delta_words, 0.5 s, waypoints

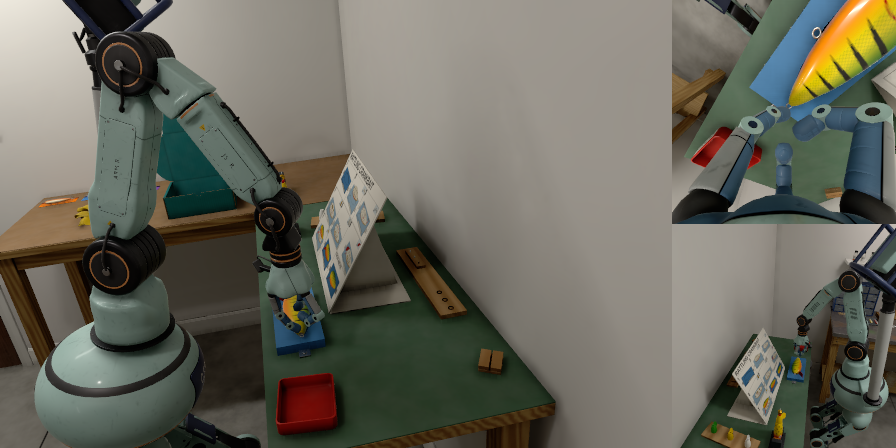R -137 570 820, 0 100 0, 94 0 34, 9, tips 0 0 147, 16 10 108, -16 9 108. Base. Camera 625, -4 40 92, 99 10 0

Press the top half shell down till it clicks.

R right 21 down 4 away 6 ccw 44 open 1t500500500i500500500m501500500 B500500500
